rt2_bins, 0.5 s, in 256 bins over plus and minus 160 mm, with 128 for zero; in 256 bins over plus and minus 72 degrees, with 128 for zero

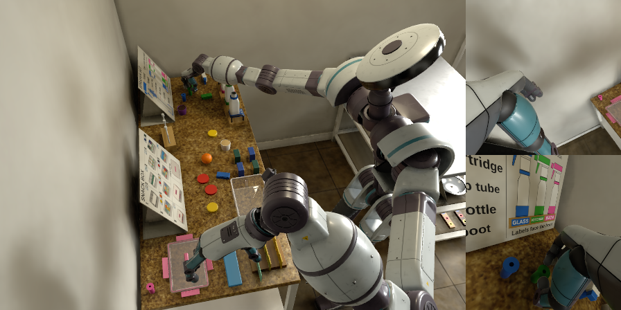R 612 -1009 42, 0 0 -100, 50 -86 0, 14, tips 24 34 133, 26 81 136, 9 54 93. L 664 446 633, 0 0 -100, -100 0 0, 119, tips 21 14 152, 30 -130 154, 6 -130 154. Base. Camera 707 831 1398, -12 -67 -73, -98 21 -3

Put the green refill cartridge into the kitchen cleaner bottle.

0 128 128 128 128 128 128 236 128 129 128 129 125 127 128 128 126 128 128 128 128 128 128 0 128 128 128 128 128 128 128 128 128 128 128 128
